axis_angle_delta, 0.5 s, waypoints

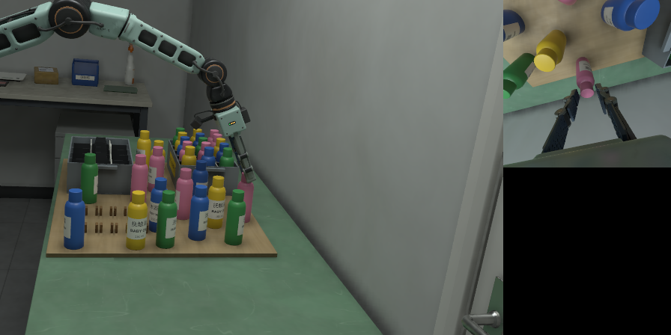R 801 -53 152, 42 1 -91, -2 100 1, 40. Base. Camera 425 -1547 609, 24 93 -28, 97 -22 11

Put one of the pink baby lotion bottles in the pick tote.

position: 0.0 0.0 0.0; gripper: 0.0
base: 0.0 0.0 0.0
